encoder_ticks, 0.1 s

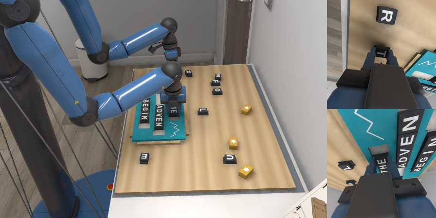R joints -30 9 93 15 -93 123, 433 60 827, 0 30 -95, -100 1 0, 33. L joints 23 4 101 0 -105 -13, 428 362 828, 0 0 -100, 17 -99 0, 33. Torso joints 699. Base. Camera 443 -947 1590, -4 80 -60, 100 1 -6
1702,2147,3109,2221,994,3447,33,2306,2090,3202,2046,855,1898,33,699,0,0,2048

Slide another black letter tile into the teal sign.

1701,2149,3105,2224,996,3447,49,2307,2092,3206,2047,849,1897,26,699,0,0,2048
